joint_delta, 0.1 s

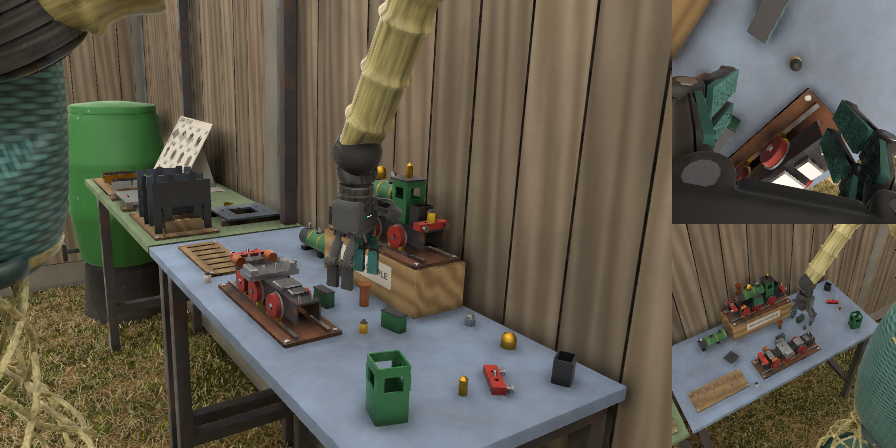R joints 119 29 22 117 -84 -33 -34, 625 -222 109, 0 1 -100, -98 -21 -1, 88. Torso joints 793. Base. Camera -166 -903 484, 71 65 -26, 68 -73 2

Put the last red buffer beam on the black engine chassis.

R509548474493498493385500 T499 B500500500
